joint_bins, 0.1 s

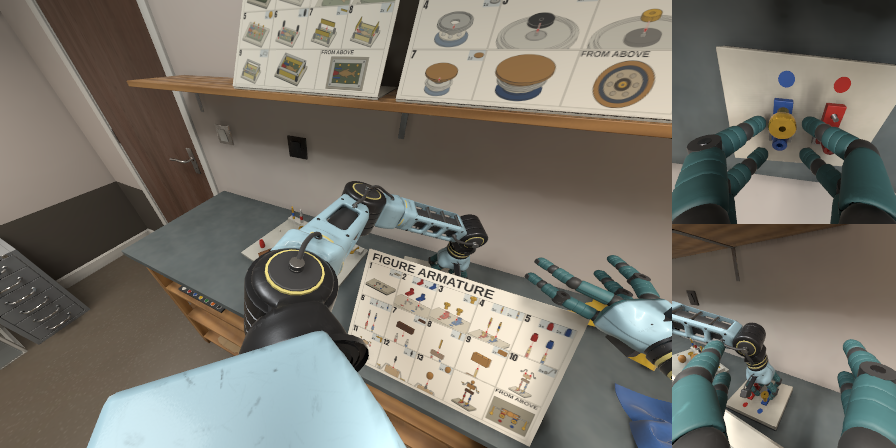R joints 67 9 -70 74 -62 20 -145, 566 206 337, 26 96 -8, 97 -26 0, 112, tips 19 -66 131, 19 66 131, -19 66 131, -19 -66 131. L joints 76 55 -95 71 -104 68 168, 558 429 68, 12 16 -98, -85 53 -2, 34, tips 18 25 131, 19 -25 131, -19 -25 131, -19 24 131. Torso joints 800. Base. Head 72 38. Camera 81 84 653, 23 75 -62, 95 -30 0

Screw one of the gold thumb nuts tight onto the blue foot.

128 128 128 128 128 128 128 255 128 128 128 128 128 128 128 128 128 128 128 128 128 128 128 128 128 128 128 65 128 124 128 128 133 128 128 131 129 128 125 128 128 128 128 128 128 128
